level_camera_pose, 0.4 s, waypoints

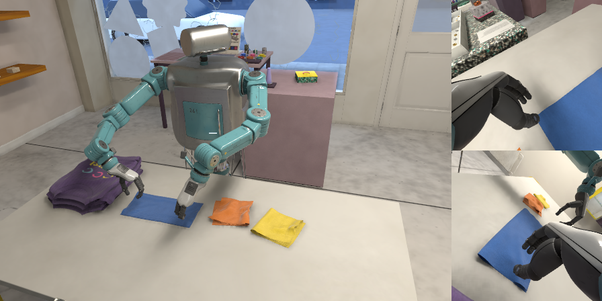R -400 757 1056, 2 100 0, 96 -2 -29, 37, tips 15 21 124, 21 73 125, 4 73 126. L -174 718 905, -21 90 39, 39 -29 87, 34, tips 15 -22 124, 21 -71 125, 4 -71 125. Base. Camera 1618, -2 48 88, 100 4 0
R400689514502600500596498471037t500500500i500500500m500500500 L456680476479590539539471587034t500500500i500500500m500500500 B500500500

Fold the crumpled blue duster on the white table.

R391689519502600500594498466037 B498512524
